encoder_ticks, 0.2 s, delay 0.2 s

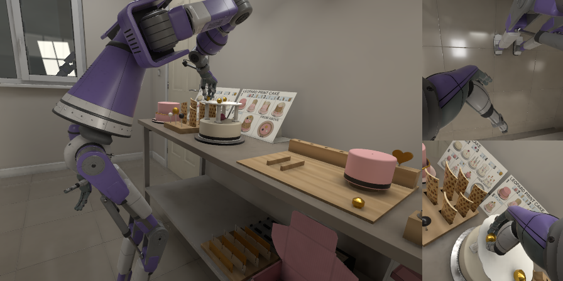R joints 139 4 -117 112 66 -60 99, 434 102 1016, 0 -4 -100, 95 32 -1, 16, tips 14 30 124, 24 62 125, 6 62 125, -10 43 56. L joints -20 18 -4 51 67 -42 -14, -192 225 534, -69 -61 -40, -40 -14 90, 96, tips 15 12 123, 21 -106 124, 4 -106 125, -13 -107 122. Torso joints 461. Base. Camera -232 -890 1079, 56 79 -24, 82 -57 6
3628,2097,715,3325,2797,1368,3178,16,14,30,124,24,62,125,6,62,125,-10,43,56,1820,2258,1998,2625,2805,1570,1889,96,15,12,123,21,-106,124,4,-106,125,-13,-107,122,461,0,0,2048

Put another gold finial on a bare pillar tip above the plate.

3430,1969,899,3103,2890,856,3566,1,16,50,117,22,53,122,6,53,121,-10,43,56,1819,2259,1998,2627,2805,1569,1890,96,15,12,123,21,-106,124,4,-106,125,-13,-107,122,460,0,0,2048
